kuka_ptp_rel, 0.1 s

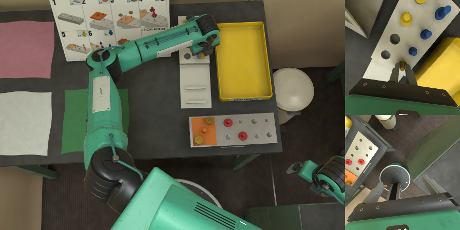R joints 77 56 -78 136 -94 96 -101, 398 -215 1094, 0 0 -100, 0 -100 0, 110. L joints 54 41 -64 79 65 -85 91, 652 318 893, 0 0 -100, 86 -51 0, 18. Torso joints 757. Base. Camera 88 72 2221, 21 15 -97, 57 -82 0

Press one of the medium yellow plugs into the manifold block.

L: GRIP(0.0)
